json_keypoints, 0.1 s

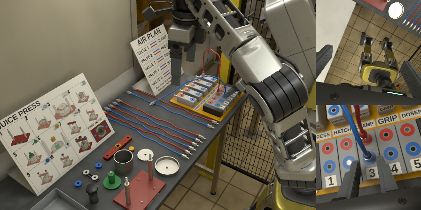R 306 -477 80, 59 -14 -80, -24 -97 -1, 27. L 362 181 564, 0 0 -100, 0 -100 0, 110. Base. Camera 183 828 952, 28 -75 -60, -93 -36 0
{"right": {"points": [235.4, -459.8, 175.7, 311.3, -454.4, 80.1, 299.9, -499.6, 79.8]}, "left": {"points": [361.7, 180.8, 683.7, 361.7, 115.8, 563.7, 361.5, 245.8, 563.8]}, "base": [0.0, 0.0, 0.000]}

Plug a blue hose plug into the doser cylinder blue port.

{"right": {"points": [227.9, -432.1, 205.1, 296.4, -427.0, 103.9, 282.6, -471.5, 103.1]}, "left": {"points": [360.7, 181.6, 683.5, 360.9, 116.5, 563.5, 360.7, 246.5, 563.5]}, "base": [0.0, 0.1, 0.000]}
